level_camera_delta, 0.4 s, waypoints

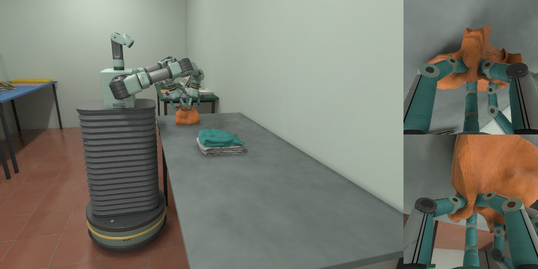R -72 379 1688, -19 98 5, -95 -17 -24, 11, tips 0 -13 143, 12 6 144, -12 8 144. L -144 380 1668, 30 94 17, 22 -24 94, 11, tips 0 15 144, 11 -5 143, -13 -5 143. Base. Camera 473, 1 32 95, 100 -2 0

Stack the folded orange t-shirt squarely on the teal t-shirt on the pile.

R518387440505541507496t500519489i476487483m525484482 L516387467505538506489t500481489i477512483m525512483 B500500500
